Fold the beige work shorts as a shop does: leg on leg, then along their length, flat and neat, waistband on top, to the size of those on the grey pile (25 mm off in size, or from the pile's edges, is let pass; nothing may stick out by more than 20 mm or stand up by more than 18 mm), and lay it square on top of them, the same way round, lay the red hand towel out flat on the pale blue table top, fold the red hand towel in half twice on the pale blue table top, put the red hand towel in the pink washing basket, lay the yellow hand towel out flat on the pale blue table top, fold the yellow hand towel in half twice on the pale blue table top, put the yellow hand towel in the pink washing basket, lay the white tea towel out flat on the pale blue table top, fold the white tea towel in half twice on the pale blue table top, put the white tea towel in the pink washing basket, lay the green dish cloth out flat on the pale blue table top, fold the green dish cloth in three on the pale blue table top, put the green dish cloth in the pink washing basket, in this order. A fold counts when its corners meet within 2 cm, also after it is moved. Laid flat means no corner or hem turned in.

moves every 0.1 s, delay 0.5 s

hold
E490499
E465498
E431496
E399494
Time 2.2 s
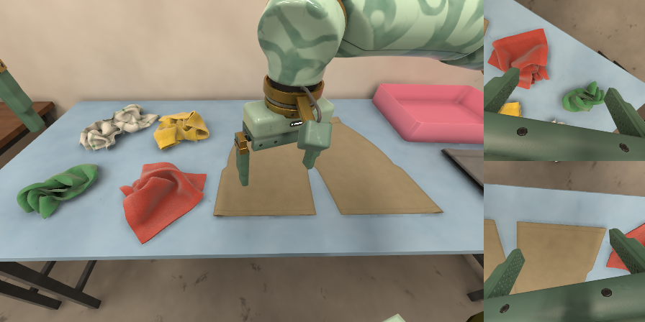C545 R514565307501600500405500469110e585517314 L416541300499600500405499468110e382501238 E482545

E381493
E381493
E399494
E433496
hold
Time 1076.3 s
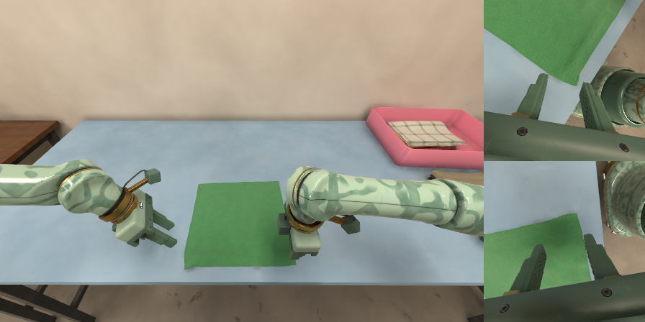C542 R528618306499600507499507400049e600565289 L457615307548588502542479412042e376533273 E500542

R500498504500500500500 L501497505493483504500
R499498505 L502497505493483504500
R499499505499500500500 L503497505493483504500
R500499505 L503498505493483504500
R500498505 L502498505493483504500
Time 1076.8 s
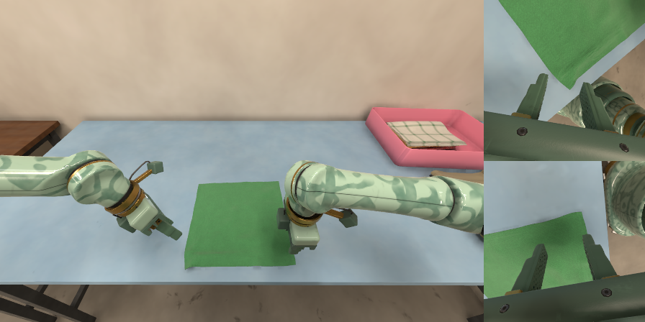C542 R528619308499600506498506400046e599565290 L458614310541591503569472433042e378533276 E500542

R500498505499500500500 L502498504493483504500
R499499505 L502499504493482504500
R499500505 L503499504493482504500
R500500505 L503499504494483503500
R500499505 L503500504495483503500
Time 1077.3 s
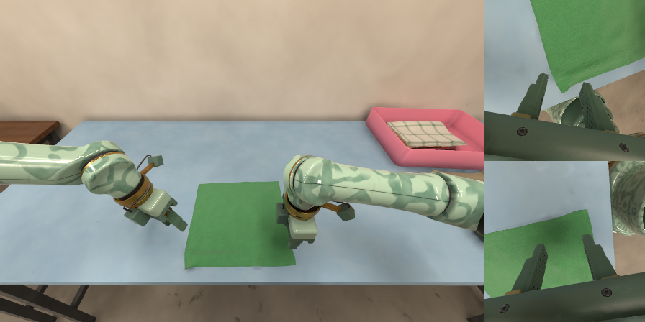C542 R528618311499600505499505400046e598565291 L459613313532595503588471462042e383531281 E500542

R499499504499500500500 L502500504495482503500e509496507
R499500505 L502500504496482503500e510494507
R500500505 L503501505497482503500e508496506
R500500505500499500497 L503501504497482503500
R499500505 L503501504497482503500
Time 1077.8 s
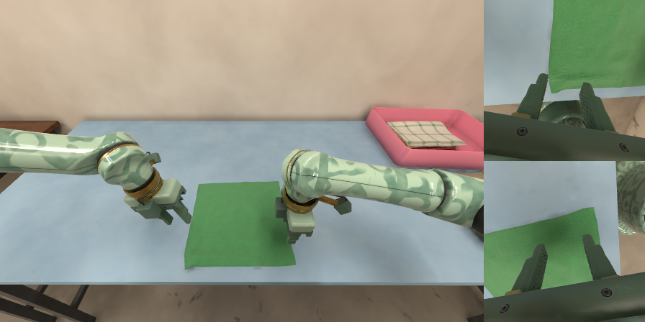C542 R528618314499600504499504400046e597564291 L460613316525597501597475496042e387530285 E500542

R499500505 L503501504496482503500
R500500506 L503501504496481503500
R500500506 L503502503497481503500
R499500505499500500500 L503502503497482503500
R499500504499499500500 L503502503497482503500
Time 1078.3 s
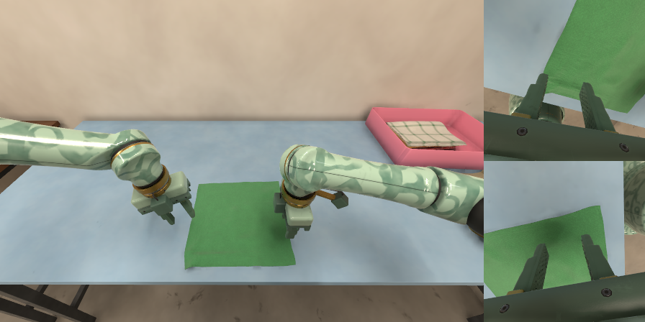C542 R527618317500600503499503400043e596565292 L461614318518598502594482530042e392528288 E500542

R499500504 L503502503497482503500
R499501503 L502502502497481503500
R499501503 L502502501497482503500
R500501503 L502503501498482502500
R500500503 L503503502499481502500
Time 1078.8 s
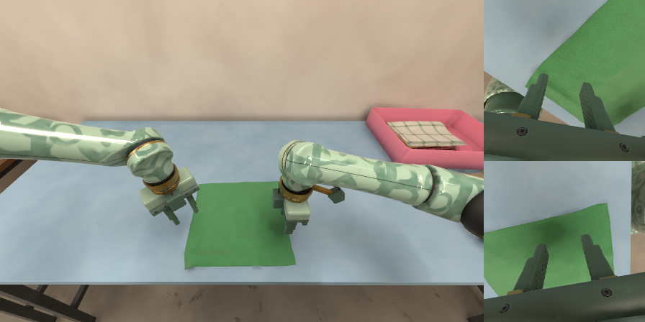C542 R527618320500600502500502400043e594565293 L463615320512599502579490561042e397529292 E500542

R500500502499500500500 L502504501499481502500
R499501502 L502505501499481502500
R499501502 L502505501499482502500e507501504
R499501501 L502505501499481502500
R500501501 L502506501499481502500
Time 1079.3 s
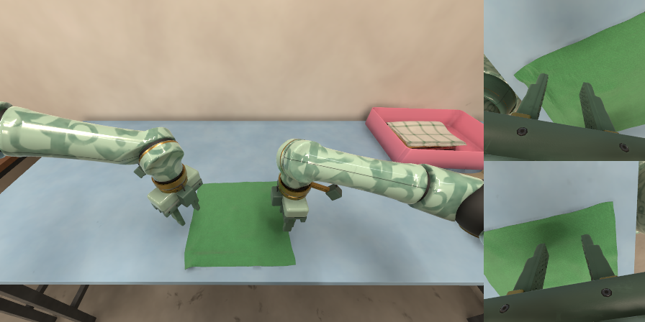C542 R526619322499600502500502400043e593565293 L464616322506600501553496585042e401530294 E500542

R500502501 L502507500499481502500
R499502501499500500500 L502506500499483502500
R499501501 L501504500499487501500
L500503500500491501500
hold
